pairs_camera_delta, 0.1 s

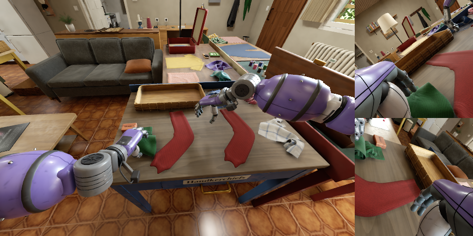R 128 -2 554, 0 71 71, -77 -45 45, 53, tips 15 13 124, 21 80 125, 4 81 125, -13 80 122. L -142 109 480, 6 41 91, -15 90 -40, 58, tips 15 -10 125, 21 -83 125, 4 -83 126, -13 -84 122. Base. Head -5 45. Camera 1267, 0 -71 -71

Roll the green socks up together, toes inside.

R: position x=+0 y=+0 z=+0 grip=-1 thumb thumb_x=+0 thumb_y=+0 thumb_z=+0 index index_x=+0 index_y=+0 index_z=+0 middle middle_x=+0 middle_y=+0 middle_z=+0 ring ring_x=+0 ring_y=+0 ring_z=+0 | L: position x=+0 y=+8 z=+6 rotation rx=+0.9 ry=+0.1 rz=-0.2 grip=+1 thumb thumb_x=+0 thumb_y=+0 thumb_z=+0 index index_x=+0 index_y=+0 index_z=+0 middle middle_x=+0 middle_y=+0 middle_z=+0 ring ring_x=+0 ring_y=+0 ring_z=+0 | base forward=+0 left=+0 turn_left=+0.0 | head pan=+0.0 tilt=+0.2
